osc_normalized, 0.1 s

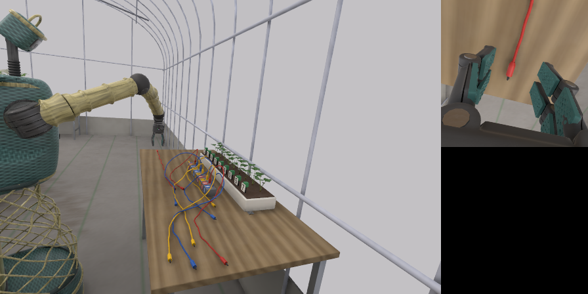R 861 127 72, 0 0 -100, -91 41 0, 59. Base. Camera -38 -1442 498, 70 68 -23, 71 -69 10

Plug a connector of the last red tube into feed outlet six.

[0.004, -0.008, -0.074, 0.000, 0.000, 0.000, 0.64, 0.000, 0.000, 0.000]
